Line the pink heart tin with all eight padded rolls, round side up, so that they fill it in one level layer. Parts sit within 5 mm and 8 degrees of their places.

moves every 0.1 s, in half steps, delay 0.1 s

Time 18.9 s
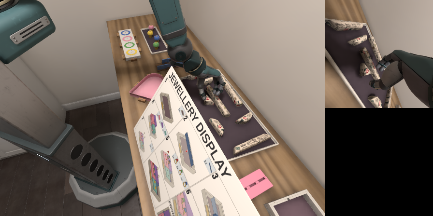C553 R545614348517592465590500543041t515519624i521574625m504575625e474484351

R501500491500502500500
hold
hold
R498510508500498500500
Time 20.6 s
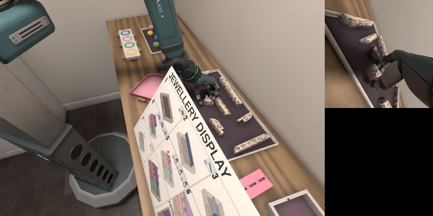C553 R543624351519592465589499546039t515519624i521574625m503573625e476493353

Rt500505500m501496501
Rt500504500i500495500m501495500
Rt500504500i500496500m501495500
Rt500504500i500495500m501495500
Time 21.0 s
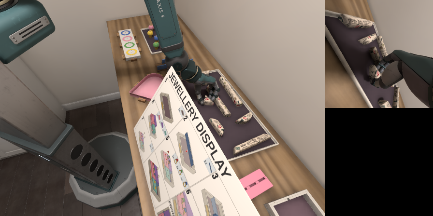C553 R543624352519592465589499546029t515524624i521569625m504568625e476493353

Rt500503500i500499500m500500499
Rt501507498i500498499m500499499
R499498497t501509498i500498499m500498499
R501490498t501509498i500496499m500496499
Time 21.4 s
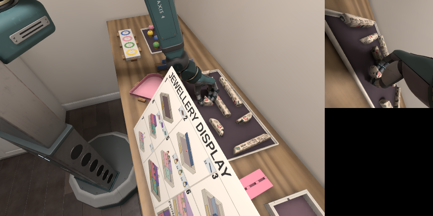C553 R543625351518592465589500546028t515525624i521567625m504569625e476493353

R500480500i500495499m500495499
R500464500
R500454500
R500450500
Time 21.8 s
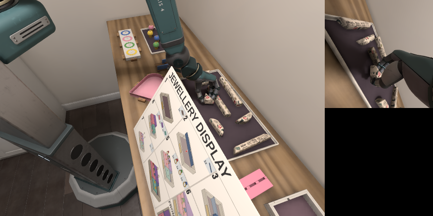C553 R543618351518592465589500546027t515525624i521567625m504568625e475487353

R500458500
R500468500
R500480500
hold
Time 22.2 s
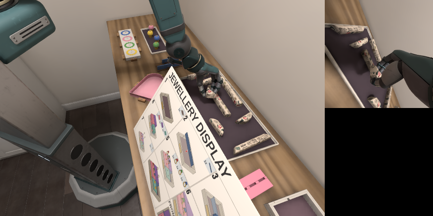C553 R543611351518592465589500546027t515525624i521567625m504568625e473481353

hold
hold
R464500497
R427500498
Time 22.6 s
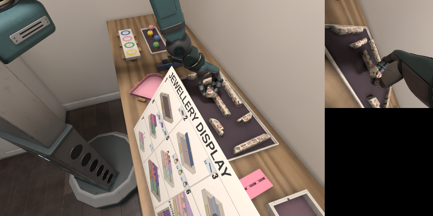C553 R541611351517592465589500546027t515525624i521567625m504568625e473480353

R394500497498500499500
R377502496
R369502493
R367502492500502500500
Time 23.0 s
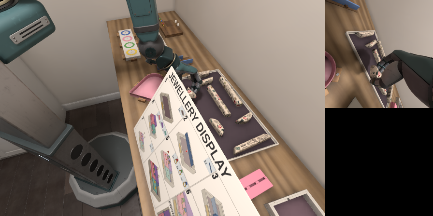C553 R520611351518592465589500546027t515525624i521567625m504568625e471475353

R367504492
R370504492500502500500
R381504489499502502500
R397504489499504502500
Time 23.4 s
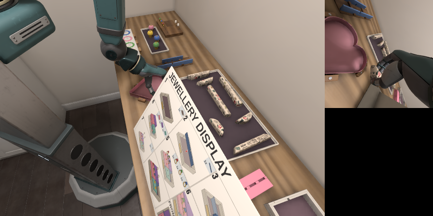C553 R489611349518592464590500544027t515525624i521567625m504568625e471475351

R422502490
R447502491
R474502493500502500500
R490502497
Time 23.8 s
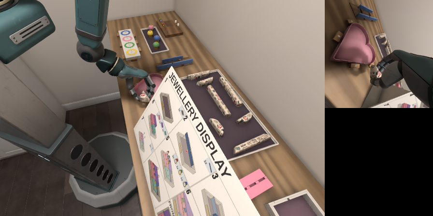C553 R477612348517592464590500543027t515525624i521567625m504568625e472478350

hold
hold
B500500501
B500500509
B500500524
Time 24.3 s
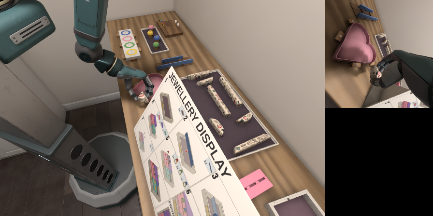C553 R477612348517592464590500543027t515525624i521567625m504568625e472479350

B500500541
B500500555
B500500565
R499500502 B500500571
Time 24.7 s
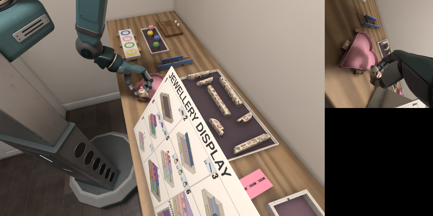C553 R475612359522592466584500554027t515525624i521567625m504568625e470479362

B500500571
B500500566
B500500557
B500500544
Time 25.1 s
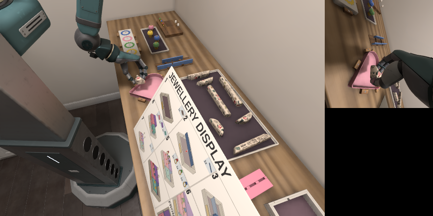C553 R470612374527592471573500568027t515525624i521567625m504568625e465479375

R502500499 B500500528
B502500512
B510500502
B525500498
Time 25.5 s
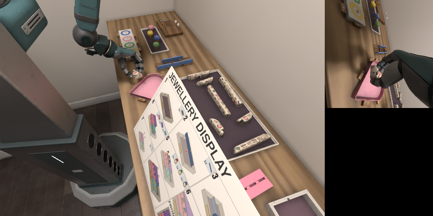C553 R467612382530592473567500574027t515525624i521567625m504568625e461479383

B541500498
B552500498
B555500498
B552500498
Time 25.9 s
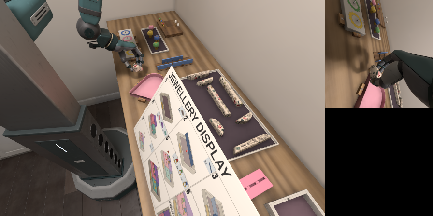C553 R466612396530592473567500574027t515525624i521567625m504568625e461479396

B544500499
R500498497 B530500499
B513500500
hold
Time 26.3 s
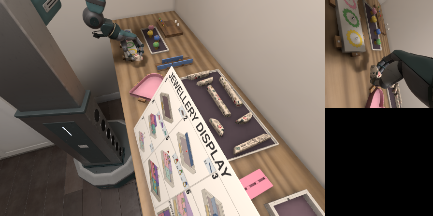C553 R465612416530592473567500574027t515525624i521567625m504568625e460478415

hold
hold
hold
hold
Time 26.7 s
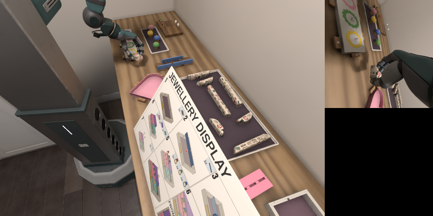C553 R465612415530592473567500574027t515525624i521567625m504568625e460478415

hold
R503498468503512500500
R508498437503526500500
R514498405503536500500
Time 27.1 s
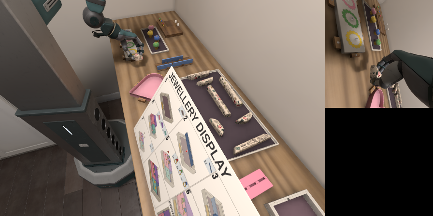C553 R465612411528592472572499570027t515525624i521567625m504568625e461479409

R517496388503542500500
R516496381504546499500
R516500381504546499500
R515510389504542499500
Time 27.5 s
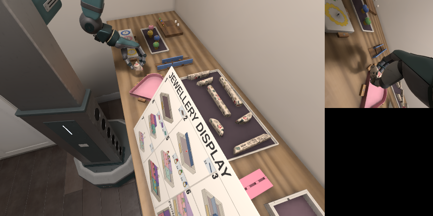C553 R468611389519593468589498545027t515525624i521567625m504568625e464478387

R513516403503536500500
R509522428503526500500
R506522454500516500500
R502514476
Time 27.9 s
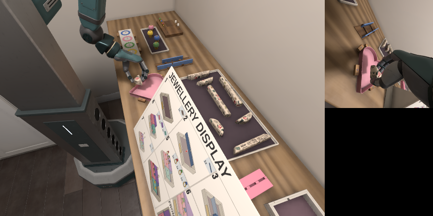C553 R470614373511594467597497525027t515525624i521567625m504568625e464480375

R500504490499502498500
hold
hold
R500512500
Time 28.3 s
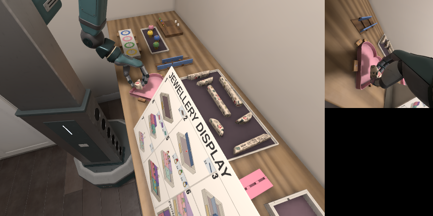C553 R470616370511594467598496522027t515525624i521567625m504568625e464482372

R500524500
R500532500
R500534500
R500526500
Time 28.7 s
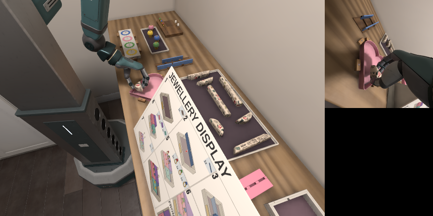C553 R470621369511594467598496522027t515525624i521567625m504568625e466489371

R497516500
R497510500
hold
R500504500
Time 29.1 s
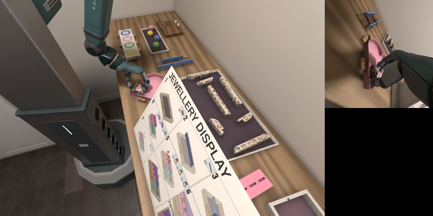C553 R470625369511594466598496522027t515525624i521567625m504568625e466492371

hold
hold
hold
Rt500504499i500498499m500497499
Rt500501500i500499500m500499500
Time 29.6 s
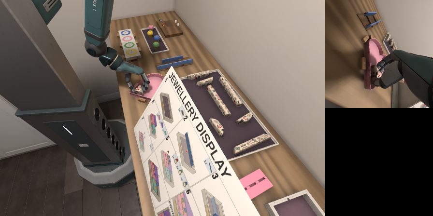C553 R470625369511594466598496522027t515525624i521567625m504568625e466492371

Rt500498500i500502500m500502500
Rt500497500i500504500m500504500
hold
hold
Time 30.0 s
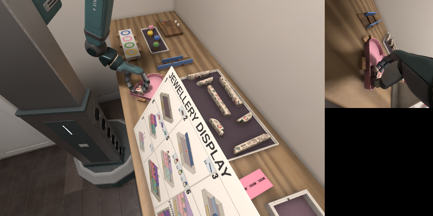C553 R470625369511594466598496522033t515522624i521570625m504571625e466492371

hold
Ri500501500
R500494500
R500486500
R499472498
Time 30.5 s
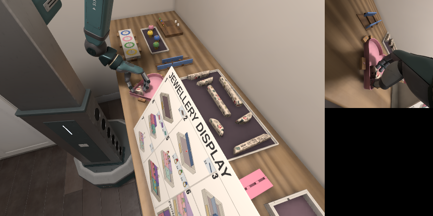C553 R470624369511594466598496522035t515522624i521572625m504572625e466491371

R499458498
R500454500
R500458500
R500470500
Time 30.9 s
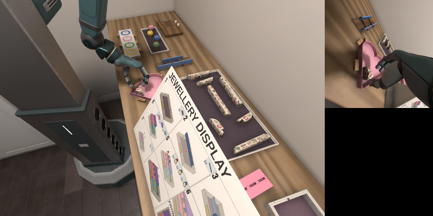C553 R470615369511594466598496522035t515522624i521572625m504572625e464481372

R500482500
R502490499
hold
hold
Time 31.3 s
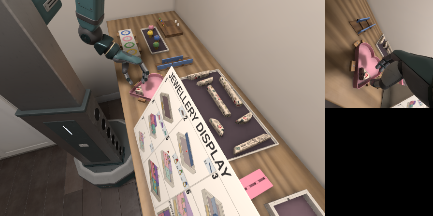C553 R470612369511594466598496522035t515522624i521572625m504572625e463478372

hold
Rt500499500i500502501
Rt500492501i499510502m500491495
Rt500480502i497520502m501476477
Rt500474500i495529498m502474462
Rt500474497i495522497m501483460
Rt500483497i496515497m501494474
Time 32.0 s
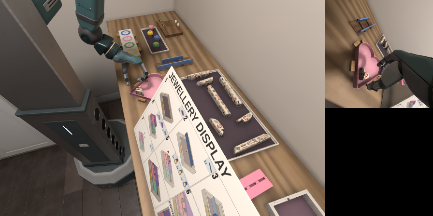C553 R470612369511594466598496522055t515501626i518596626m505546596e463478372

Rm501498485
hold
Rm500500496
R500498500t500516501i500489501
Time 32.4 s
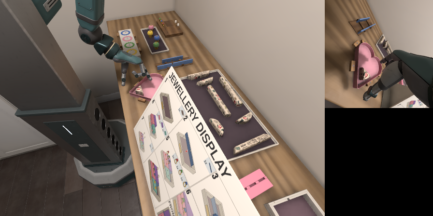C553 R470612369511594466598496522071t515488623i515604624m506543575e463478372

R500492500i500487501
R500492500t500514501i500487501
Rt500511500i500489500
R500498500t500513500i500488500
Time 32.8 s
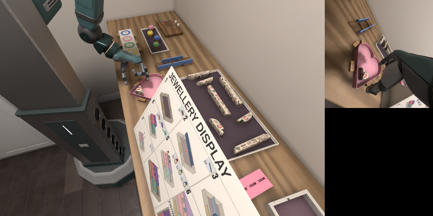C553 R470611369511594466598496522049t515504624i515591625m506544574e462477372

Rt500513500i500489500
Rt500511500i500489500
Rt500509500i500488500
Rt500508500i500493500
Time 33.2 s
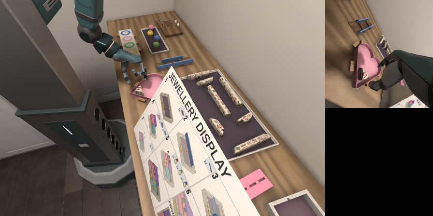C553 R470611369511594466598496522028t515518625i515577626m506544574e462477372

Rt500502500i500494500 B503500496
Rt500503500 B510500486
Rt500502499i500495499m500500499 B520499472
R500500503t501507498i501492498m500500497 B531499458
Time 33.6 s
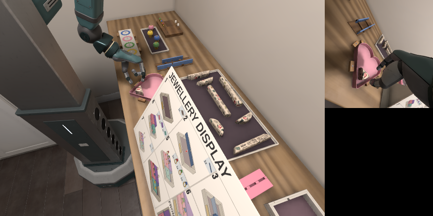C553 R470611369510594466598496519019t515523625i515570626m506544574e462477373

Rt500502499i500497499m500499500 B540498446
R500500500t500504499i500495499m500500499 B547497436
Rt500504500i500496500m500500497 B552497428
R499500499500500500500m500500497 B556496426
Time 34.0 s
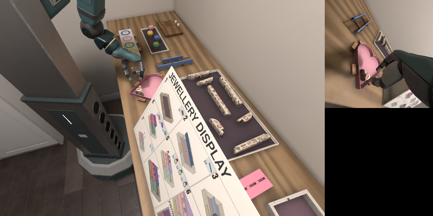C553 R468611373504594465600496503012t515527623i516564624m506543573e461477378

R500500500t500497501i500505501m500500502 B558496423
Ri499507501m500500502 B557496423
Rm500500502 B554496428
Rm500500502 B549497434
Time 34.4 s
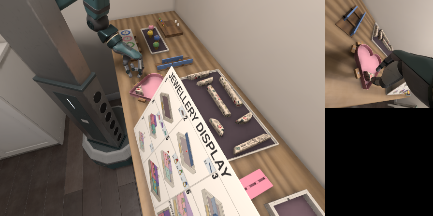C553 R467611378496593465598496480014t515526624i516567625m506543573e461477384

B542497443
B534498454
B525499467
B515499482
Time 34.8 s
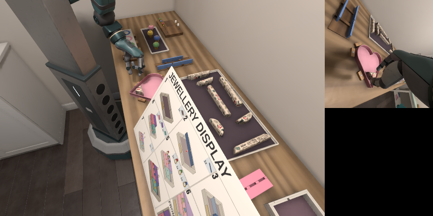C553 R467611382491593466594496465016t515525624i515569625m506543574e462477389

R500500500
hold
hold
hold
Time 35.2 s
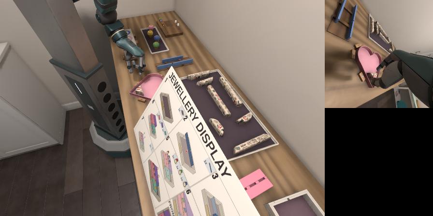C553 R468611382490594466593496463016t515525624i515569625m506543574e462477389

hold
R533500497508508490500 B500500500
R566502494516516478500
R596502492525524471500
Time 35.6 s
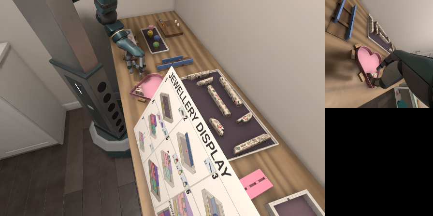C553 R470611382492594468592495461016t515525624i515569625m506543574e463477390

R613502491531530466500
R622502490534534463500
R622504490534534463500
R622504490536534464500
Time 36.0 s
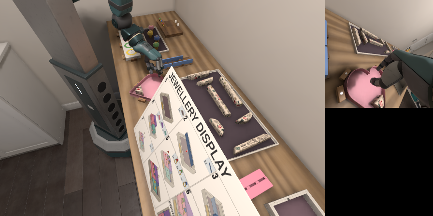C553 R496612381513599491577484438016t515525624i515569625m506543574e470477398

R623504493538534465500
R622504492537534467500
R618506491537534467500
R609506492537532468500
